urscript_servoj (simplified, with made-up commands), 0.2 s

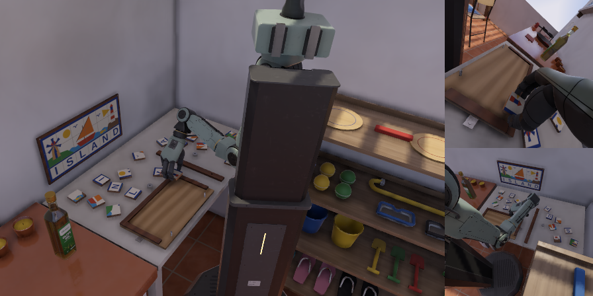R joints -43 9 89 37 -107 -100, 286 344 72, 0 1 -100, -88 48 0, 51, tips 20 21 149, 30 91 150, 8 91 150, -13 51 68. Torso joints 755. Base. Camera -974 227 1145, 81 -6 -59, -1 -100 8
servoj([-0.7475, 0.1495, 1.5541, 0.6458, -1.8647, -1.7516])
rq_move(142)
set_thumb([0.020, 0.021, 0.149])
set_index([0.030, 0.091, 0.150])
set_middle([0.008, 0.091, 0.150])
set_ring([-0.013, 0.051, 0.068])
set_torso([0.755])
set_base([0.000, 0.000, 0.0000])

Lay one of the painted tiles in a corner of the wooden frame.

servoj([-0.7528, 0.1423, 1.5683, 0.6447, -1.8645, -1.7438])
rq_move(174)
set_thumb([0.021, 0.033, 0.147])
set_index([0.030, 0.084, 0.149])
set_middle([0.008, 0.084, 0.148])
set_base([-0.013, 0.000, -0.0021])
